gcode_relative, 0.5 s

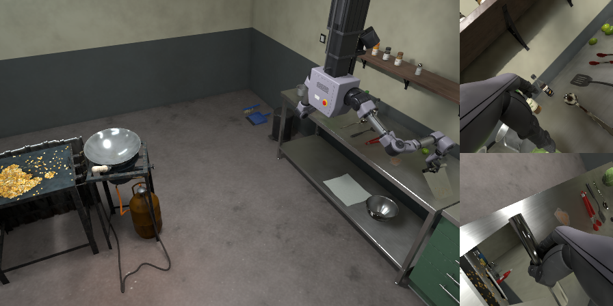R 428 -616 219, 30 -40 -86, -18 86 -47, 2, tips 17 36 122, 21 54 125, 5 53 125, -11 54 120, -29 51 108. L 439 270 301, 34 0 -94, -91 26 -33, 93, tips 15 8 124, 25 -101 126, 5 -101 125, -16 -101 122, -39 -98 105. Base. Camera -1505 -1578 1595, 35 73 -59, 91 -42 1

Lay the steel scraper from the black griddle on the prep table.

T1 G91 G1 X-2.6 Y30.1 Z-44.3 A11.9 B2.2 C-3.4 S9.8
T1 M100 (thumb) -0.7 -5.5 0.5
T1 M100 (index) 0.3 5.1 -0.2
T1 M100 (middle) 0.0 4.6 0.3
T1 M100 (ring) -0.2 4.8 0.1
T1 M100 (little) -1.4 5.1 0.2
T2 G91 G1 X0.0 Y0.0 Z0.0 A0.0 B0.0 C0.0 S93.2
